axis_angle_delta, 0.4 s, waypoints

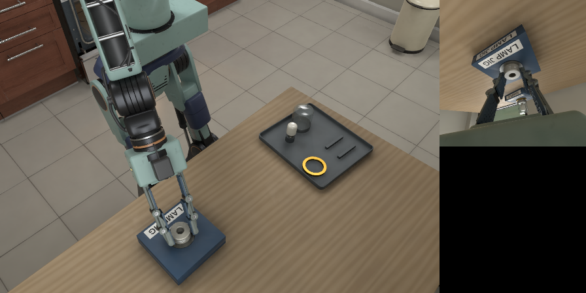R 519 -323 61, 51 -15 -85, 29 96 0, 38. Base. Camera 842 -527 729, -47 46 -75, 71 71 -1

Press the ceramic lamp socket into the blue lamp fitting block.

position: 0.0 0.0 0.0; rotation: -0.75 0.66 0.00 0.1; gripper: 5.5
base: 0.0 0.0 0.0
